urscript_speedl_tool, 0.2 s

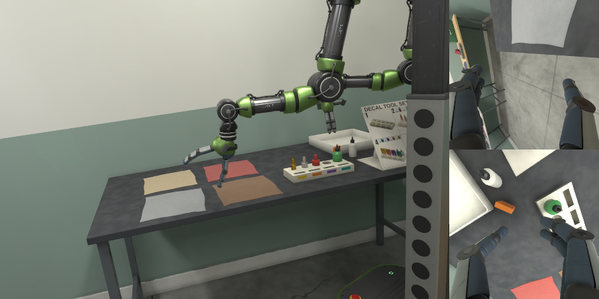R 469 361 1582, 10 99 -4, -21 -2 -98, 52, tips 0 -35 145, 12 34 146, -12 34 147. L -118 361 1132, -71 70 -5, 70 71 6, 126, tips 0 75 145, 12 -74 147, -12 -74 147. Base. Camera 1331, -3 25 97, 99 12 0

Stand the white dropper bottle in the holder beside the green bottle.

speedl(in_tool([-0.015, -0.105, -0.016, -0.07, 0.15, 0.58]), a=5) # right
rq_move(150) # right
set_thumb([0.000, 0.000, 0.000]) # right
set_index([0.000, 0.000, 0.000]) # right
set_middle([0.000, 0.000, 0.000]) # right
speedl(in_tool([0.000, 0.000, 0.000, 0.00, 0.00, 0.00]), a=5) # left
rq_move(0) # left
set_thumb([0.000, 0.000, 0.000]) # left
set_index([0.000, 0.000, 0.000]) # left
set_middle([0.000, 0.000, 0.000]) # left
set_base([0.000, 0.000, 0.00])
